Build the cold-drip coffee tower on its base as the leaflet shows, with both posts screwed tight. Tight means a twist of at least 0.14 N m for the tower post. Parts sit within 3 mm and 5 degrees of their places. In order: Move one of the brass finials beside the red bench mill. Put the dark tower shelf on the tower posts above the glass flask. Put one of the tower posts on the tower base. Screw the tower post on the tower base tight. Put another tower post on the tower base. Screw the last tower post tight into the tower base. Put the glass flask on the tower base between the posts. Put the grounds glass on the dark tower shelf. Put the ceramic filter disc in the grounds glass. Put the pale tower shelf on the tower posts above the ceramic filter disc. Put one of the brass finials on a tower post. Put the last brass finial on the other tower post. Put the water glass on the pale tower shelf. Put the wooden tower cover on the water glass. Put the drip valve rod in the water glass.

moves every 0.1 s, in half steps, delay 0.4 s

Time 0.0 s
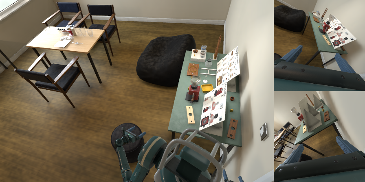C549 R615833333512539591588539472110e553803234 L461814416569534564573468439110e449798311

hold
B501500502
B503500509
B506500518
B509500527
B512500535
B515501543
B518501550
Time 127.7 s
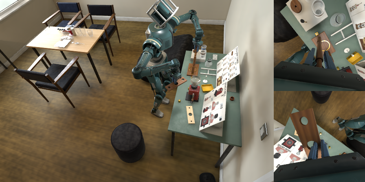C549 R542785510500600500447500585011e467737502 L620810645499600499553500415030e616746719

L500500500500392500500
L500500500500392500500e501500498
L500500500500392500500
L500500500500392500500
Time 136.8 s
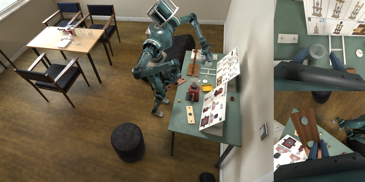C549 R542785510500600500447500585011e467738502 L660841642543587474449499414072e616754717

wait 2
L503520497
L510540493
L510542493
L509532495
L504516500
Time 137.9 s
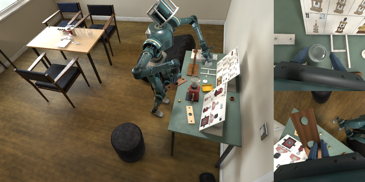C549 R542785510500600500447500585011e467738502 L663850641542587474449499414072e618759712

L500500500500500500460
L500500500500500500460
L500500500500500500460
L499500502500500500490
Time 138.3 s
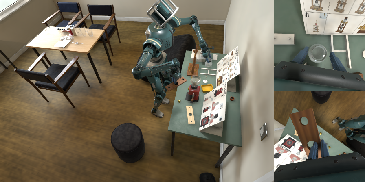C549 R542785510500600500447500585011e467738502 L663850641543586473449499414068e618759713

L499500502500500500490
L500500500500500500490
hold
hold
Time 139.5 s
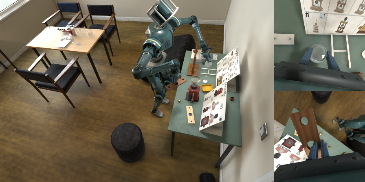C549 R542785510500600500447500585011e467738502 L662849641543586473449499414046e618758713

hold
hold
L498480495500498500500
L497460488500494500500
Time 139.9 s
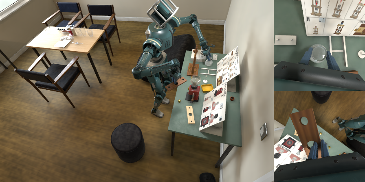C549 R542785510500600500447500585011e467738502 L662844641543586473449499414046e617756715

L495440482500492500500
L491430481500492500500
L483436479500492500500
L472446479500492500500
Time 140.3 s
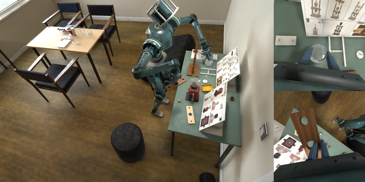C549 R542785510500600500447500585011e467738502 L662841640543586474450499414046e617755715

L460444476500494500500
L451438472500494500500
L446434463500494500500
L443436457500494500500
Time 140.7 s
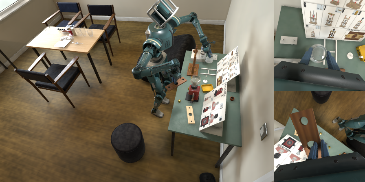C549 R542785510500600500447500585011e467738502 L659827636544586476455499411046e618751716

L444444460500494500500
L446458465500494500500e523490462
L449472473e519494467
L452486481500498500500
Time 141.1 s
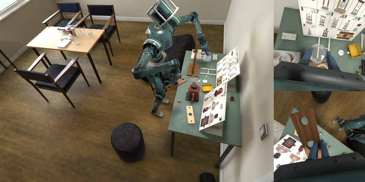C549 R542785510500600500447500585011e467738502 L648813629546586479459499409046e619749714

L452502490
L454514495
L453526501
L454536506
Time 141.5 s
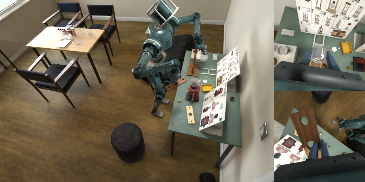C549 R542785510500600500447500585011e467738502 L636805622546586481463499407046e624748707

L457546507500502500500
L463552510
L467558510500504500500
L473562512500508500500
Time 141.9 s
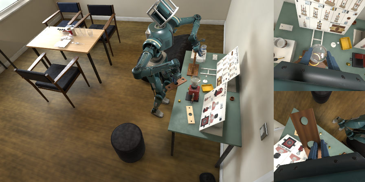C549 R542785510500600500447500585011e467737502 L626809621546586481463499407046e625751703

L479566513499510502500
L485568513501512503500
L491564511502512501500
L494558508500510500500
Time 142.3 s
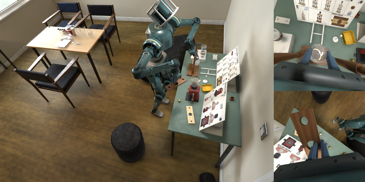C549 R542785510500600500447500585011e467737502 L618821623546586480461500408046e624758701

L496546505500508500500
L498536505
L499518502500502500500
hold
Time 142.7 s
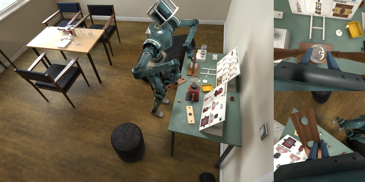C549 R542785510500600500447500585011e467737502 L615836626544587476453499412046e621764704

hold
hold
L500500500
hold
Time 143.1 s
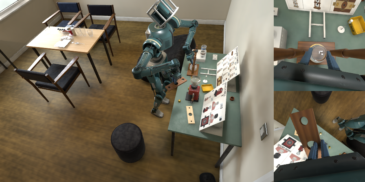C549 R542785510500600500447500585011e467737502 L615842626543587475451499413046e620767704

hold
hold
L500504500
L500510500
L500514500
L500514500e503502493
L500508500
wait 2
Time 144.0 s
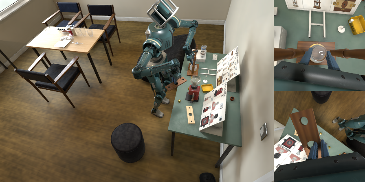C549 R542785510500600500447500585011e467737502 L615844626543587475450499413046e619768703

L500502500500500500518
hold
hold
hold
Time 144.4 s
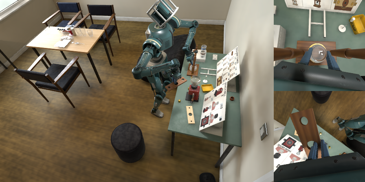C549 R542785510500600500447500585011e467738502 L615845626543587475451499413046e620767703

L500500500
hold
hold
hold
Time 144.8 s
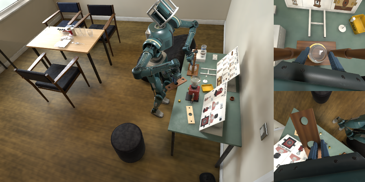C549 R542785510500600500447500585011e467738502 L615845626543587475451499413064e620768703

L497478501
L492456503500498500500
L497450503500494500500
L503450499500490500500
L512436492500486500500
L525422487500484500500
L532416486502486501500
